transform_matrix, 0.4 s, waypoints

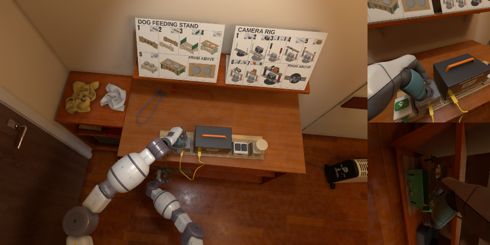R 770 -272 289, -14 -69 -71, 97 4 -22, 24, tips 22 28 153, 22 89 155, 9 54 93. L 819 -418 917, -19 -38 -90, -90 44 0, 3, tips 21 -41 153, 24 -75 155, 9 -54 93. Base. Camera 443 -276 2181, 36 -13 -93, -32 -95 1
right matrix: -0.180 0.974 -0.137 0.770 0.719 0.035 -0.694 -0.272 -0.671 -0.223 -0.707 0.289; gripper: 0.024; thumb: 0.022 0.028 0.153; index: 0.022 0.089 0.155; middle: 0.009 0.054 0.093
left matrix: -0.401 -0.896 -0.193 0.819 -0.810 0.445 -0.383 -0.418 0.429 0.003 -0.904 0.917; gripper: 0.003; thumb: 0.021 -0.041 0.153; index: 0.024 -0.075 0.155; middle: 0.009 -0.054 0.093
base: 0.000 0.000 0.000

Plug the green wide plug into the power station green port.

right matrix: -0.160 0.978 -0.135 0.770 0.725 0.024 -0.689 -0.275 -0.670 -0.208 -0.712 0.289; gripper: 0.016; thumb: 0.022 0.032 0.154; index: 0.023 0.081 0.154
left matrix: -0.401 -0.896 -0.193 0.819 -0.810 0.445 -0.383 -0.418 0.428 0.003 -0.904 0.917; thumb: 0.020 -0.041 0.153
